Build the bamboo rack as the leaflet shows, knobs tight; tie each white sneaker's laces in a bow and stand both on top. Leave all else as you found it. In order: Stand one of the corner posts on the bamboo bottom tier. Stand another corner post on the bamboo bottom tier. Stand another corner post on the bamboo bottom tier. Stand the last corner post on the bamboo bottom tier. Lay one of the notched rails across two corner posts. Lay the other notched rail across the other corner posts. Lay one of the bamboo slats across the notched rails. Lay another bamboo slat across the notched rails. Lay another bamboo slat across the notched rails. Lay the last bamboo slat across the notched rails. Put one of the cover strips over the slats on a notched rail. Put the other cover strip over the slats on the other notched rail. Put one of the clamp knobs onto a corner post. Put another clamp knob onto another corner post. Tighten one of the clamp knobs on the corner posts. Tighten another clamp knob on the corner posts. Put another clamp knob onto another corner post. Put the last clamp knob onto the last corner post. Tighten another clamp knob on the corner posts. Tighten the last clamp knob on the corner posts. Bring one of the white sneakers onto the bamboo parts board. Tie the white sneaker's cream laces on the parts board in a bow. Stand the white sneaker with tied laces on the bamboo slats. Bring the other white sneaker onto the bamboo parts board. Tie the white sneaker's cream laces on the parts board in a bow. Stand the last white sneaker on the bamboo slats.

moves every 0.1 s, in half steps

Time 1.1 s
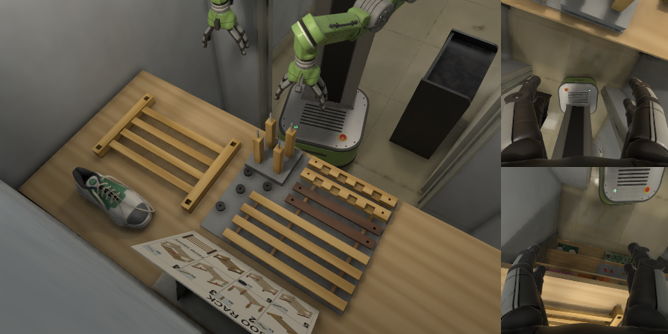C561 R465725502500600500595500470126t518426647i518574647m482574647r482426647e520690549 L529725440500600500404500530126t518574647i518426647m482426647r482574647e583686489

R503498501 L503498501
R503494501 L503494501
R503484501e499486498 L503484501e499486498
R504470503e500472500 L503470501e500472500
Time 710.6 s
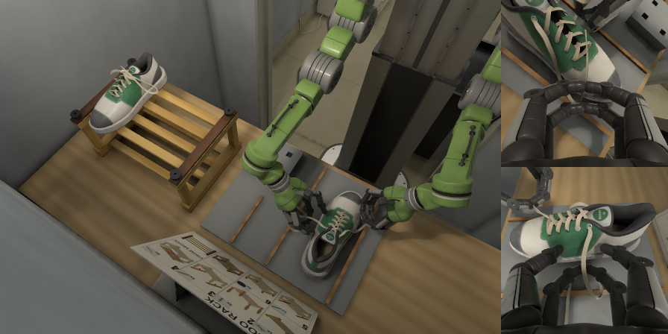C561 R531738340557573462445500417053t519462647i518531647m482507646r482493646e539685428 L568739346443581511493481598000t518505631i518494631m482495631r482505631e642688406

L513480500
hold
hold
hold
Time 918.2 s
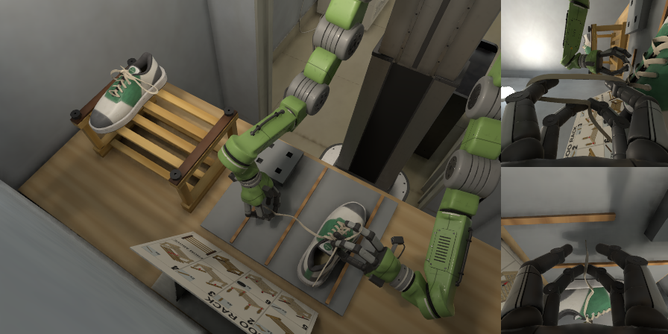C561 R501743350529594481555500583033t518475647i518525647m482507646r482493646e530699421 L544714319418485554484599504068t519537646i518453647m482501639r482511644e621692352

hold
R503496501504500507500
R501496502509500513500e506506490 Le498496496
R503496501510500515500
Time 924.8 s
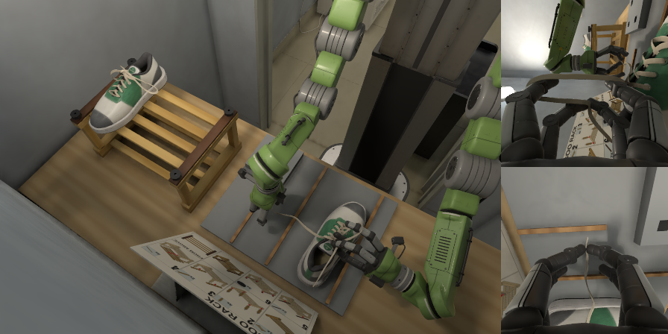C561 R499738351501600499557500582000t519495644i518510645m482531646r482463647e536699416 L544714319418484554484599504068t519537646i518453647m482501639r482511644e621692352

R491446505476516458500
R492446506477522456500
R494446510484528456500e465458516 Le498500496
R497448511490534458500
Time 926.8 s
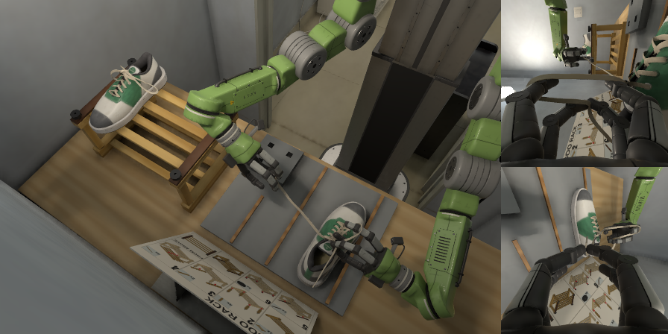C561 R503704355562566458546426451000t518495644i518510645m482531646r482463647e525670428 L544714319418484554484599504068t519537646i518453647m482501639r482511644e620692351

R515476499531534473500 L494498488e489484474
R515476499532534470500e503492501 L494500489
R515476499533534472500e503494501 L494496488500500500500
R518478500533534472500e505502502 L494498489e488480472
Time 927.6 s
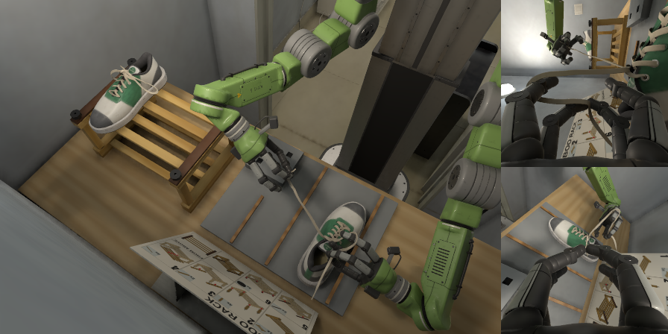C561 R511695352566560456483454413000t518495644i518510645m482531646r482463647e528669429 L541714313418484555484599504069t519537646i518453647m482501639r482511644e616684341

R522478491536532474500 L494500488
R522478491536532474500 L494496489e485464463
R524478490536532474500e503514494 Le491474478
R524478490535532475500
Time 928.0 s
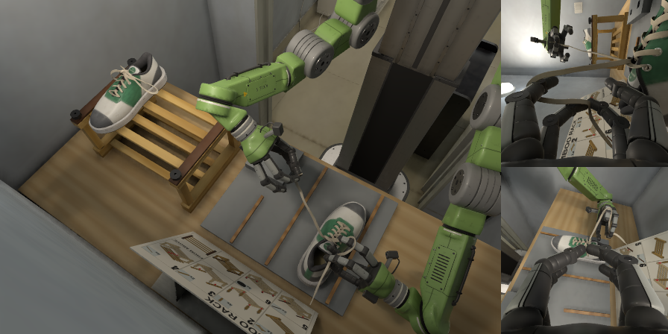C561 R515690350567560456456483412000t518495644i518510645m482531646r482463647e529669429 L539714311418484554484599504069t519537646i518453647m482501639r482511644e613678335

R523478488535534477500
R523478484537534476500
R525476478538534478500
R525476474537534481500
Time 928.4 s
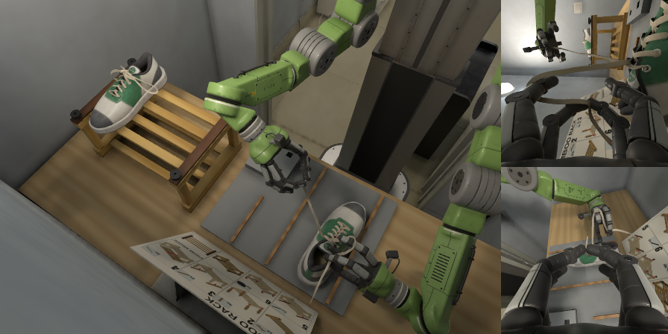C561 R520686345566561456435515425000t518495644i518510645m482531646r482463647e531666427 L539714311418484554484599504069t519537646i518453647m482501639r482511644e614678335

R524478472537534481500
R522480473537534481500
R522480473536538482500
R521482471534540483500
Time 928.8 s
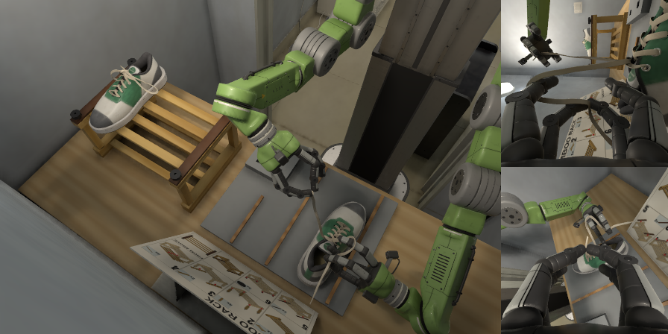C561 R524682339563563455423543452000t518495644i518510645m482531646r482463647e532663425 L539714310418484554484599504069t519537646i518453647m482501639r482511644e614678335

R520486469533542485500
R519488468531542486500
R519490468529544487500
R519490472527542486500
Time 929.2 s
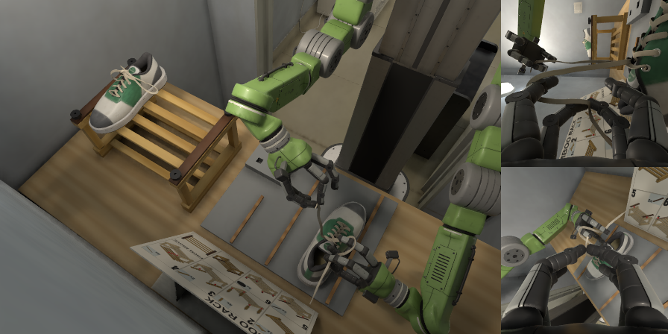C561 R528680331556568452419558489000t518495644i518510645m482531646r482463647e534662422 L539714311418484554484599504069t519537646i518453647m482501639r482511644e614678335

R522484495516534478500
R526484525501524468500
R530496559485512458500
R538506573476502454500
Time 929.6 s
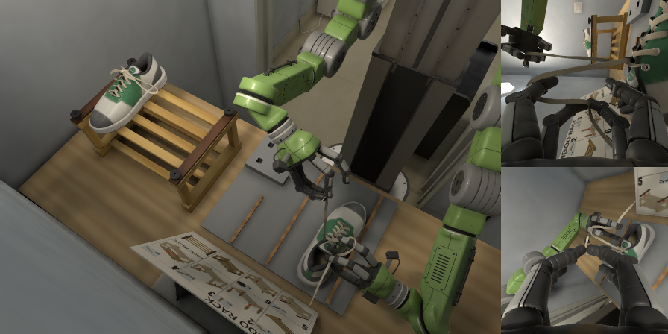C561 R534678337563552442435576499000t518495644i518510645m482531646r482463647e538669429 L539714310418484554484599504069t519537646i518453647m482501639r482511644e614678335

R556506539471494452500
R574502487467488454500
R583506451468484456500
R580512441471484457500
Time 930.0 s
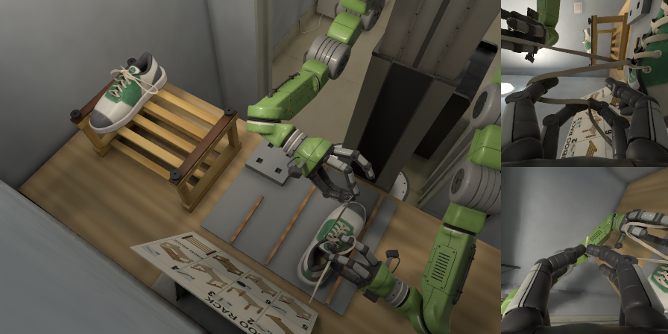C561 R550678333579516441464590476000t518495644i518510645m482531646r482463647e543678435 L539714311418484554484599504069t519537646i518453647m482501639r482511644e614678335

R568514449474488462500
R553516464480492470500
R530508484489496483500
R511502499495498494500
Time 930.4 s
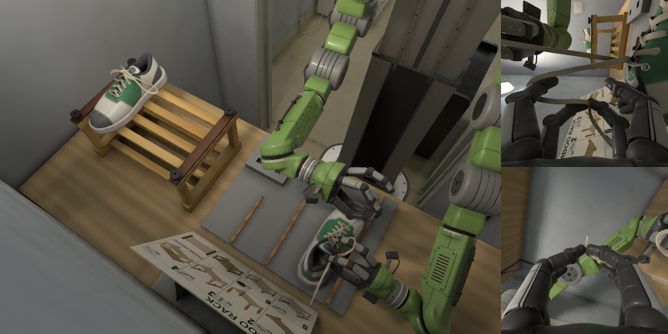C561 R559680326583495445481591464000t518495644i518510644m482531646r482463647e543683429 L539714310418484554484599504069t519537646i518453647m482501639r482511644e614678335

R502498504
hold
hold
hold
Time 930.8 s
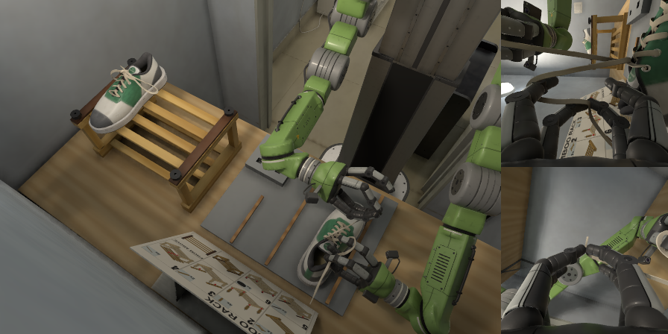C561 R559680326583495445482591463000t518495644i518510644m482531646r482463647e543683429 L539714311418484554484599504069t519537646i518453647m482501639r482511644e614678335

R496506505480502513500
R493512508461504525500
R496512513454504528500
R501510520455502530500
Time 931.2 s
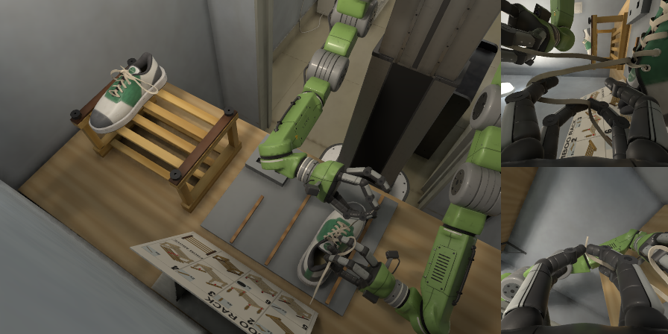C561 R558682328583494444466575443000t518495644i518510644m482531646r482463647e543685430 L539714311418484554484599504069t519537646i518453647m482501639r482511644e614678335

R503512523453502531500
R504514525452502529500
R504516525452502529500
R502516521455502530500
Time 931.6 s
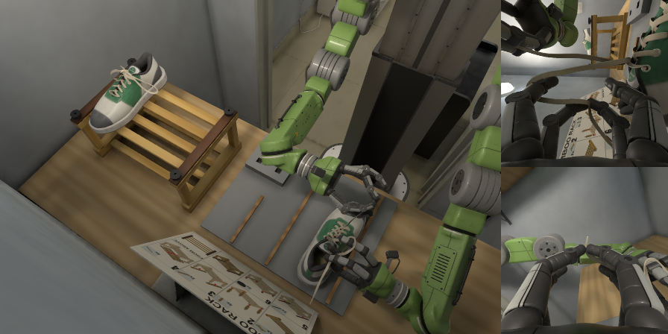C561 R559685332583495445451541423000t518495644i518510644m482531646r482463647e545689434 L540714311418484554484599504069t519537646i518453647m482501639r482511644e614678335

R501520520455502530500
R500522518452502529500
R498522517451502527500
R496522513453504527500
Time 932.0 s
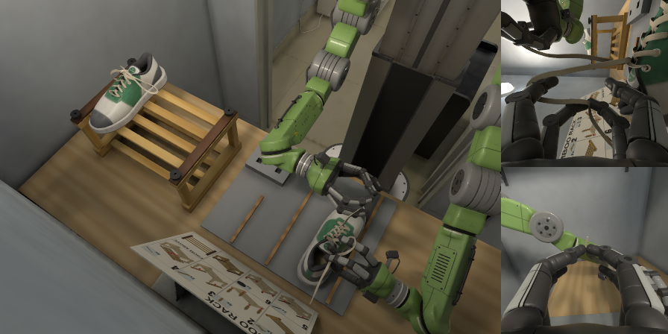C561 R558690336583494445445502417000t518495644i518510644m482531646r482463647e546692436 L539714311418484554484599504069t519537646i518453647m482501639r482511644e614678335

R494522510454504528500
R493524508452502529500
R490524507452502529500
R489526506451504527500
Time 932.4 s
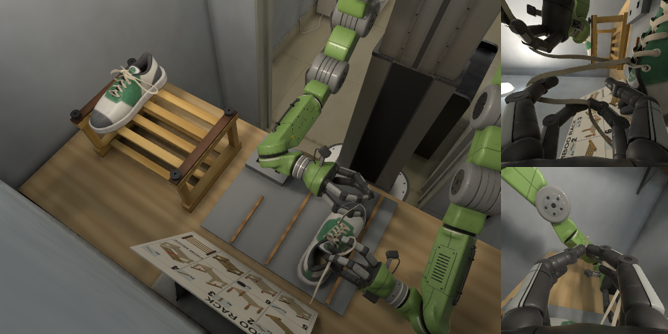C561 R556695337583493445447463424000t518495644i518510644m482531646r482463647e546695437 L539714311418484554484599504069t519537646i518453647m482501639r482511644e614678335

R490526503451504527500
R488524499454504528500
R487524497454506528500
R487524496453506531500
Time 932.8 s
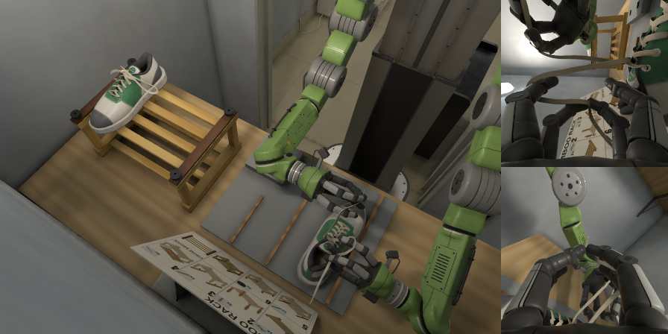C561 R554701336583491445456429445000t518495644i518510644m482531646r482463647e544698436 L539714311418484554484599504069t519537646i518453647m482501639r482511644e614678335

R485524497454504533500
R484522495456504532500
R482522491456504532500
R482520491456504532500
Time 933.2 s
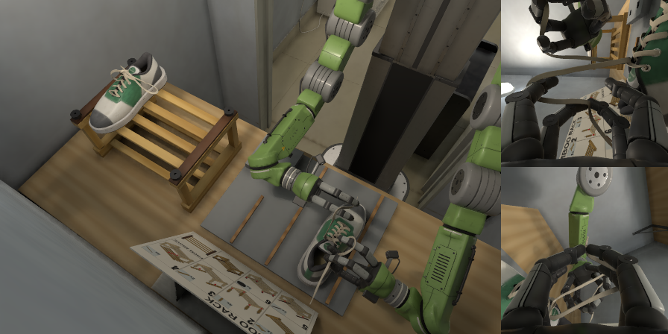C561 R550706335583493445475407473000t518495644i518510644m482531646r482463647e542700433 L539714311418484554484599504069t519537646i518453647m482501639r482511644e614678335

R479518490456504532500
R479516490456504527500
R474516493457506509500
R469516496463504490500
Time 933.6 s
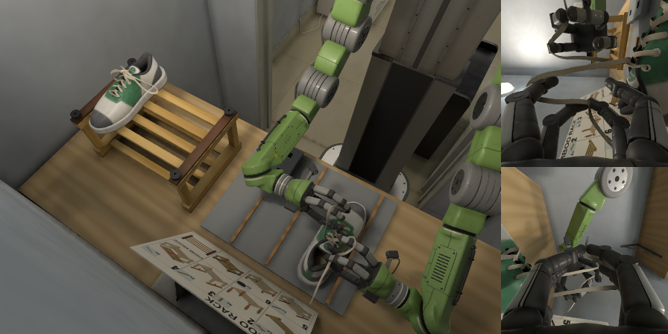C561 R545710333582486445486401504000t518495644i518510644m482531646r482463647e538700429 L539714311418484554484599504069t519537646i518453647m482501639r482511644e614678335

R471510492479502486500 L507498514e508522520
R477504482 L516498526
R483502480504500498500 L522498534
R485504481506500499500 L522496534
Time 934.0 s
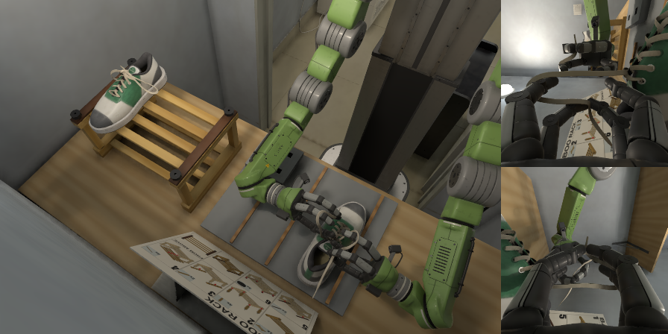C561 R540711329581479446481402509000t518495644i518510644m482531646r482463647e533698422 L542714315417485554484599504069t519537646i518453647m482501639r482511644e617684343

R492510484508500503500 L517496532
R501518488508500507500 L510498528
R503512494505500506500 L505498518
hold
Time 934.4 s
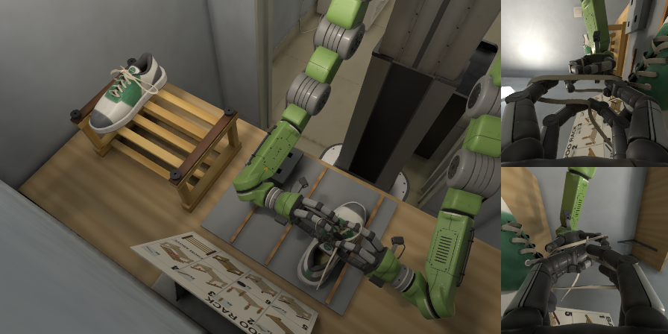C561 R539714326582484445484401505000t518495644i518510644m482531646r482463647e531697419 L544714319417485554484599504069t519537646i518453647m482501639r482511644e620688350

L502498504
hold
hold
hold
R501498502
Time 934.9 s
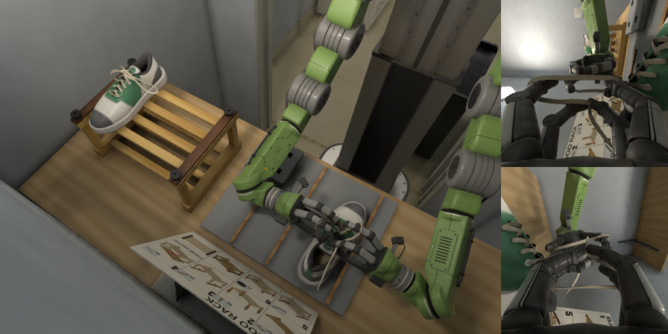C561 R539714326582484445484401505000t518495644i518510644m482531646r482463647e531697419 L544714319418484554484599504069t519537646i518453647m482501639r482511644e620688350

hold
hold
hold
Rm500510500
Rm500513500
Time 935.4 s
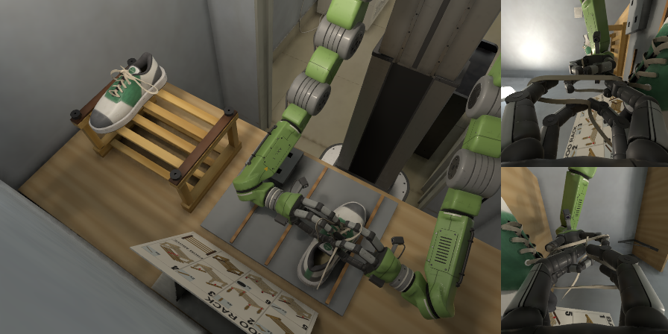C561 R539714326582484445484401505000t518495644i518510644m482535647r482463647e531697419 L544714319418484554484599504069t519537646i518453647m482501639r482511644e620688350

hold
hold
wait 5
R505500502502500504500 L499500507498500496500
R510504502504500507500 L498502510497500495500
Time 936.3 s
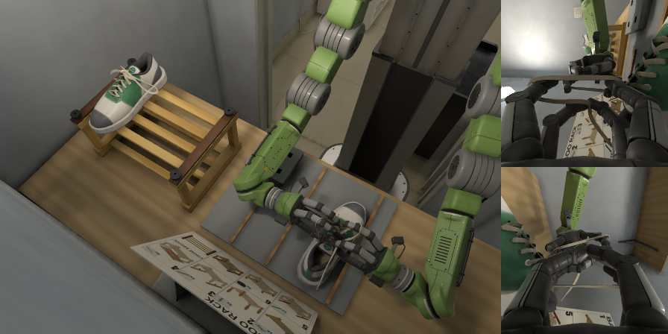C561 R540714326582485445485401504000t518496644i518510644m482539647r482463647e531697419 L544714320417485555485599504068t519537646i518453647m482501639r482511644e620688351

R513502503505500509500 L497502511495500494500
R512500501505500509500 L495502512493500490500
R510500497506500511500 L491498509494500488500
R509498495506500511500 L491498509494500489500
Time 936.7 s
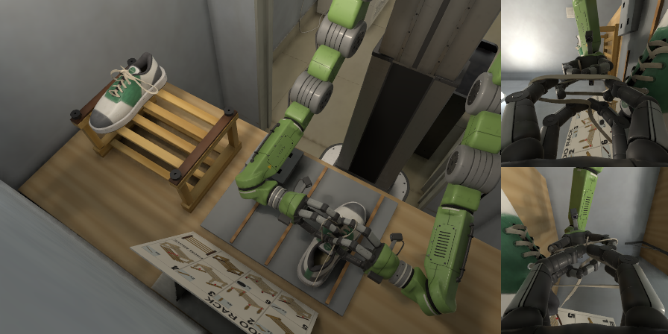C561 R542715326583493445492400500000t518496644i518510644m482541647r482463647e533697421 L543715321417493555492600499069t519537646i518453647m482501639r482511644e621689354

R507498496504500507500 L494498505496500493500
hold
hold
hold
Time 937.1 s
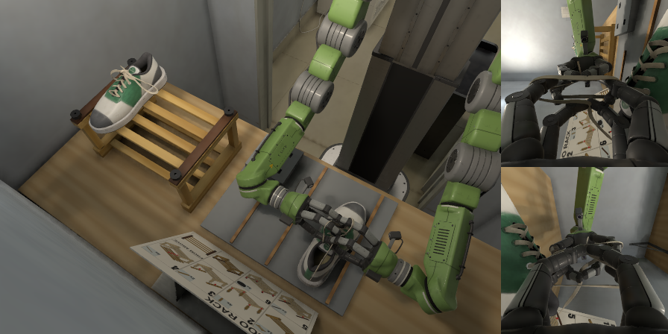C561 R543715325583496445495400498000t518496644i518510644m482541647r482463647e533697421 L542715322417497555495600498069t519537646i518453647m482501639r482511644e621689355

Rm500505500
hold
hold
hold
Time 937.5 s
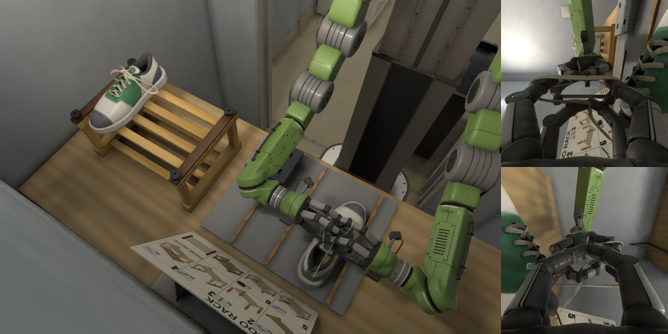C561 R543715325583496445495400499000t518496644i518510644m482542647r482463647e533697421 L542715322417497555495600498069t519537646i518453647m482501639r482511644e621689355

hold
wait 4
R507498501501500502500 L497498506499500498500
R510498497502500504500 L491500509498500496500
R513498495502500504500 L489500510498500496500
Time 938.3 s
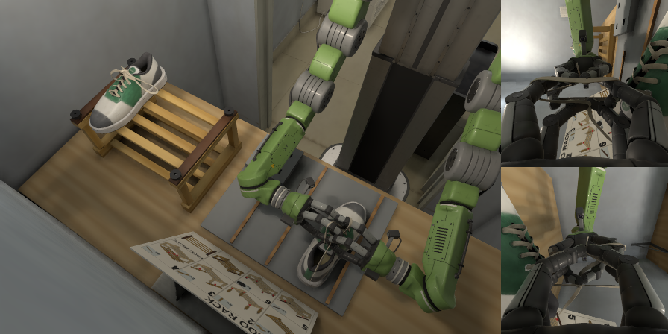C561 R544715324583498445496400497000t518496644i518510644m482542647r482463647e534697421 L541715323417498555496600497069t519537646i518453647m482501639r482511644e621690356

R514498497502500504500 L490498507498500496500
hold
R504498500
hold
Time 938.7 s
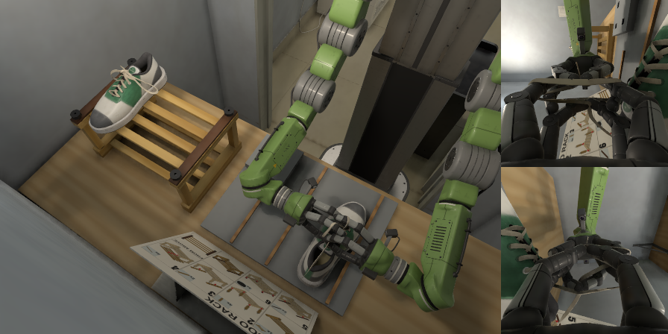C561 R545715324583500445498400497000t518496644i518510644m482542647r482464647e535697421 L540715323417500555497600497070t519537646i518452647m482501639r482511644e620690356

hold
hold
hold
hold
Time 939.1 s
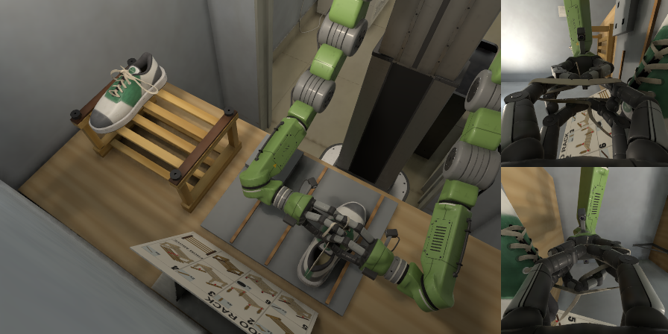C561 R545715324583500445497400497000t518496644i518510644m482542647r482464647e535697421 L540715323417500555497600497070t519537646i518452647m482501639r482511644e620690356

hold
hold
hold
hold
R504500500498500501500 L496502505502500499500
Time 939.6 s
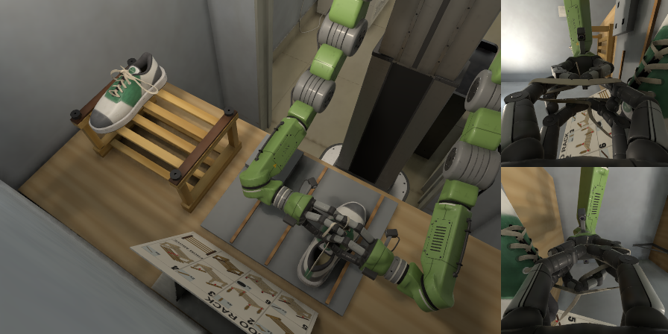C561 R545715324583500445497400497000t518496644i518510644m482542647r482464647e535697421 L540715323417500555497600497070t519537646i518452647m482501639r482511644e620690356

R509504500496500502500 L494504505503500496500
R511504499496500502500 L494504505
R509504500497500504500 L494504505502500499500
hold
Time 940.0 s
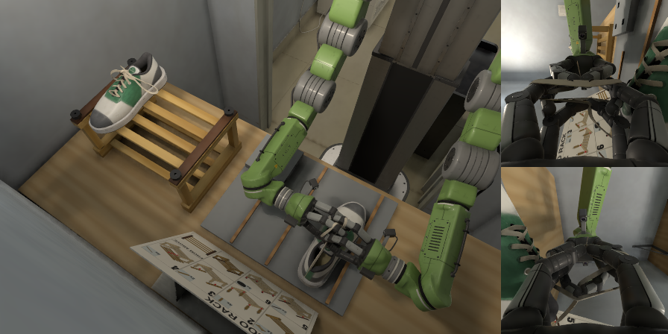C561 R546716324583500444499400499000t518496644i518510644m482542647r482466647e535698422 L539716323417500555499600499068t519537646i518453647m482500639r482510644e620690356

R506502499r500495500
R506500499r500491500 Lt500502501
Rr500487499 Lt500503501
Rr500485499 Lt499504501
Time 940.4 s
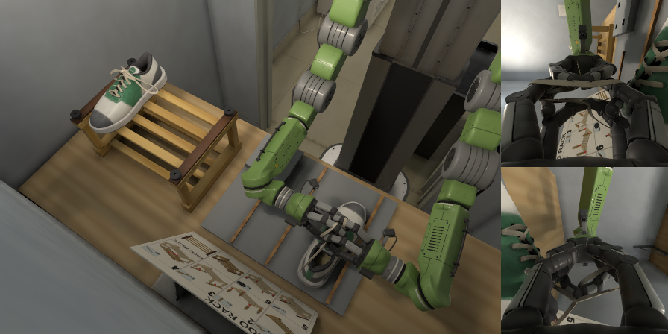C561 R546716324583501444500400499000t518496644i518510644m482541647r482466647e535698422 L538716324417500555499600499068t519537647i518453647m482500639r482510644e620690356

Rr500485499
Rr500484499 Lt500502500
Rr500483499 Lt500500499
Rr500482499
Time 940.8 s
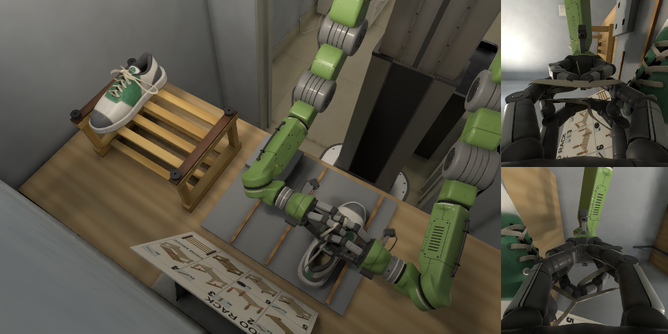C561 R546716324583501444500400499000t518496644i518510644m482541647r482464646e535697422 L539716323417500555499600499069t518538647i518453647m482500639r482510644e620689356

hold
hold
Rr500483499
hold
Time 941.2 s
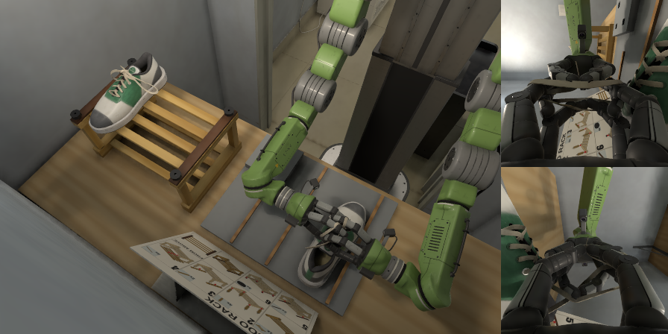C561 R546715324583501444500400499000t518496644i518510644m482541647r482462647e535697422 L539716324417500555499600499069t518538646i518453647m482500639r482510644e620690356

hold
Rr500485499
Lt500481500i500516500
Rr500486499 Lt500479499i500511502
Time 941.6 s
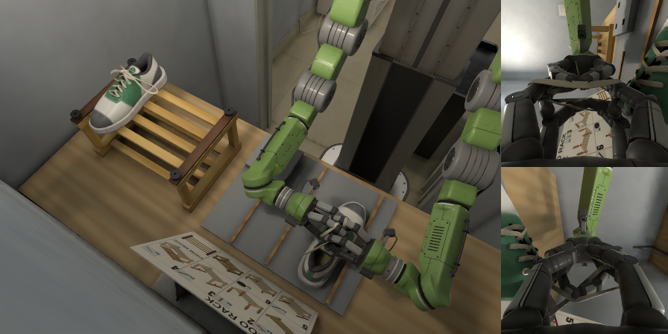C561 R546715324583501444500400499000t518496644i518510644m482541647r482462647e535698422 L539716324417500555499600499063t518534647i518455647m482500639r482510644e620690356

Rr500487499 Lt500479498i500518498
Rr500488499 Lt500479496i500518497
Lt500480495i500518496
Rr500489499 Li500514498
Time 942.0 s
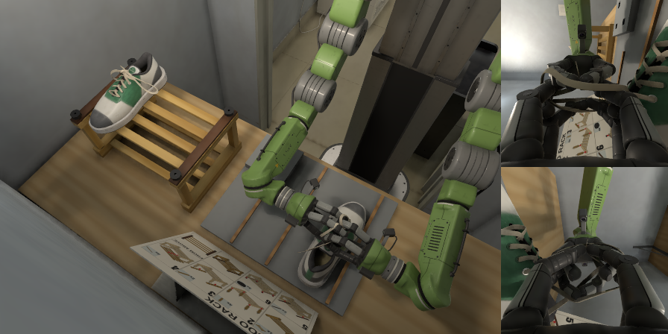C561 R546715324583501444500400499000t518496644i518510644m482540647r482462647e535698422 L538716324417500555499600499014t518504643i518474645m482500639r482510644e620690356

Li500513498
Li500512498
Li500513498
Li500513497
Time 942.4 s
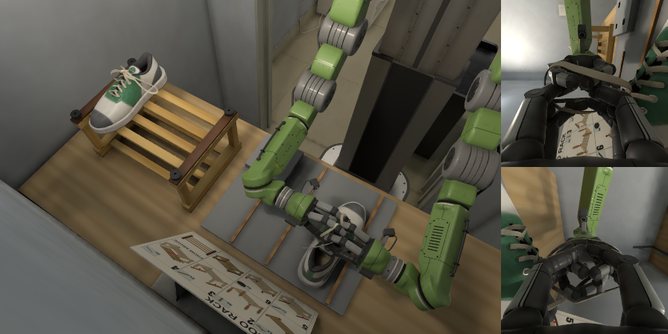C561 R546716324583501444500400499000t518496644i518510644m482540647r482463647e535698422 L538716324417500555499600499000t518498641i518484644m482500639r482510644e620690356

Rr500487499 Li500513497
Li500513496
Li500514495
Rm500492499r500492500 Li500514495
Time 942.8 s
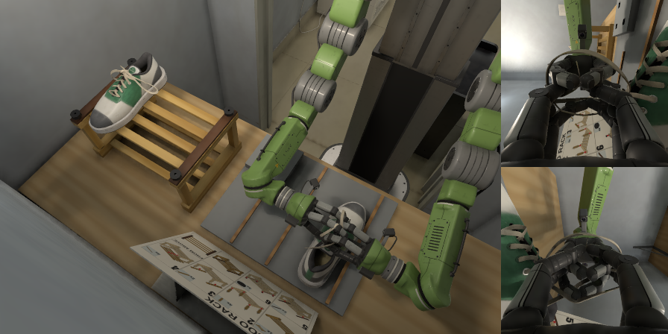C561 R546716324583501444501400499000t518496644i518510644m482540647r482463647e535698422 L538716324417500555499600499000t518500642i518488644m482500639r482511644e620690356

Rm500490501r500497500 Li500514495
Rm500483497r500503500
Rm500484497r500511501
Rm500484496
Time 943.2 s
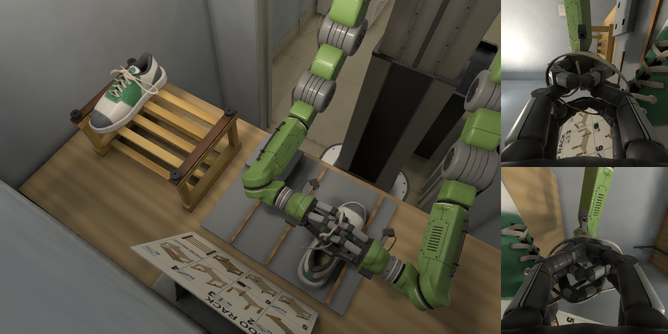C561 R546716324583501444501400499000t518496644i518510644m482524645r482468647e535698422 L538716324417500555499600499000t518502642i518491645m482500639r482511645e619690356

Rm500487498
Rm500488498
Rm500488497
Rm500488497
